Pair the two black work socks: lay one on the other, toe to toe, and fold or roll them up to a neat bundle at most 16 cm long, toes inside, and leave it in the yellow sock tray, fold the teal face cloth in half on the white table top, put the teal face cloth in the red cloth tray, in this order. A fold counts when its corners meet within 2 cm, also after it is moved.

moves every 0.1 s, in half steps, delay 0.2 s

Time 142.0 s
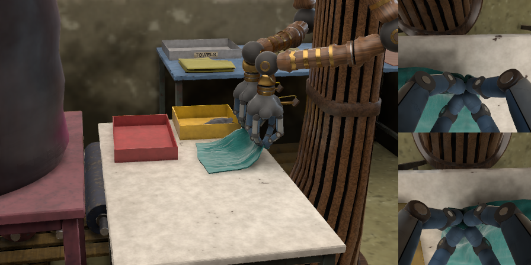C521 R548677751500600499443500418011t500482674i514498672m499513672r487500672e610591833 L555677707500600500582500443008t500516674i513501673m497487673r492500670e650576678

Rr528500479
hold
hold
R500500500
hold
R500500500
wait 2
R500492492 L500490492
R501480480 L503480478
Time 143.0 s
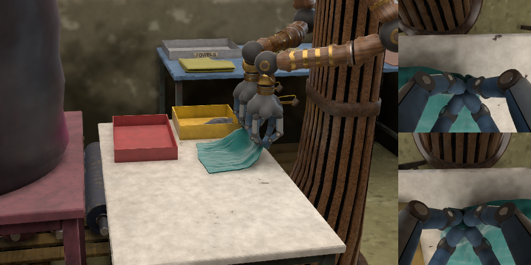C521 R548677750500600500443500418011t500483674i514498672m499513672r487500672e610591832 L555677708500600500582500443008t500516674i513501673m497487673r492500670e649576678

R502466462 L504466460
R505454448 L503454446
R503444442 L505446440e521476475
R503440444 L503442442
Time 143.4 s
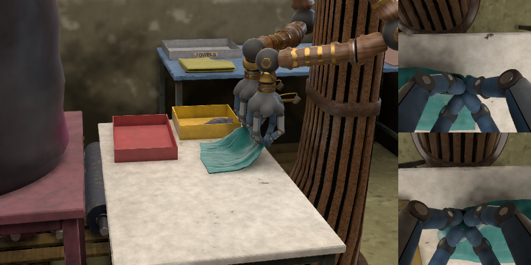C521 R548672744500600499443500418011t500483674i514498672m499513672r487500672e605593829 L556672701500600500582500443008t500516674i513501673m497487673r492500670e653573675

R501436450 L501436448
R498434456500498500500 L500434454500498500500
R498432460 L500432460
R500432460 L500432462
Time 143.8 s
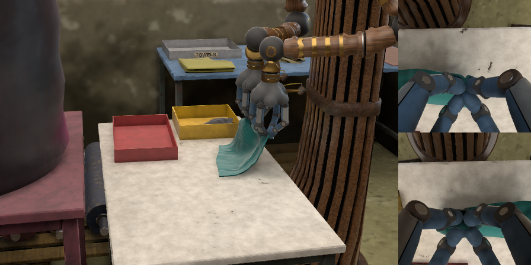C521 R548658731499600500443499418011t500483674i514498672m499513672r487500672e596594823 L556658688500600500582500443008t500516674i513501673m497487673r492500670e657568671

R500432460500500498500 L500432460
R498436462 L498436462
R494454468 L494454468
R489476475 L491476476
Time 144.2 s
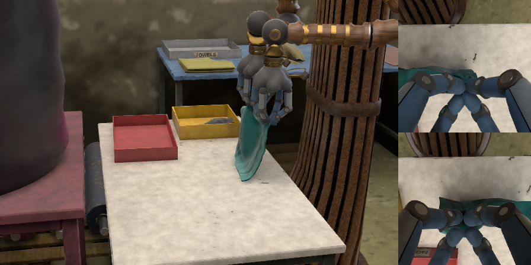C521 R548643722500600500443500418011t500483674i514498672m499513672r487500672e584595816 L556643679500600500582500443008t500515674i513501673m497487673r492500670e660565669

R481504485 L481502485
R472524493 L470524492
R460534494 L460534494
R452534494 L452534494
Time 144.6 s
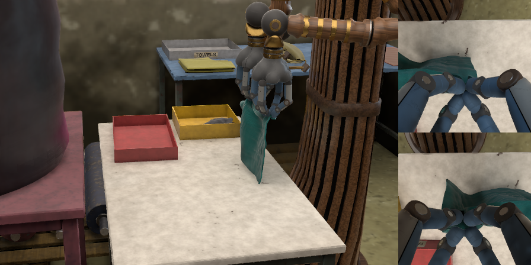C521 R545640717500600500443500418011t500483674i514498672m499513672r487500672e578595812 L553640674500600500582500443008t500515674i513501673m497487673r492500670e656568669

R446530491 L446530491
R440526491 L442528491
R436524491 L436524491
R432520491 L432520491
